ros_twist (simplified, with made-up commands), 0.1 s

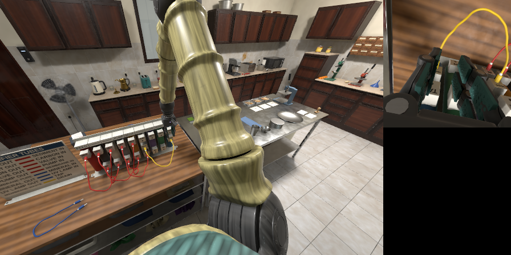R 635 -541 280, 6 -3 -100, 49 87 1, 30. Base. Head -54 36. Camera 101 -72 844, 48 -65 -59, -81 -59 0

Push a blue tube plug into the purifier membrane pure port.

twist: {linear: {x: 0.108, y: 0.269, z: 0.033}, angular: {x: 0.02, y: 0.04, z: -0.58}}
gripper: {position: 0.030}
cmd_vel: {linear: {x: 0.000, y: 0.000}, angular: {z: 0.00}}
head: {pan: 0.00, tilt: 0.00}
